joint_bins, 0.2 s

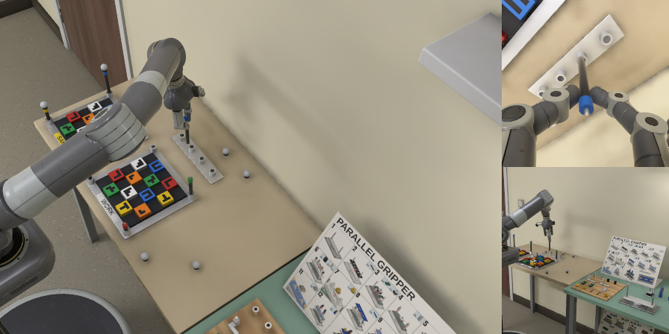R joints 28 56 63 86 -83 78 -16, 707 96 156, 15 -6 -99, 76 65 7, 8, tips 0 -17 176, 30 111 167, 0 14 178, -30 111 167. Torso joints 755. Base. Camera 18 -880 1476, 43 43 -79, 75 -66 5

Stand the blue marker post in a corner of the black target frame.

131 118 138 147 129 129 144 0 128 128 128 128 128 128 128 128 128 128 128 128 128 128 128 128
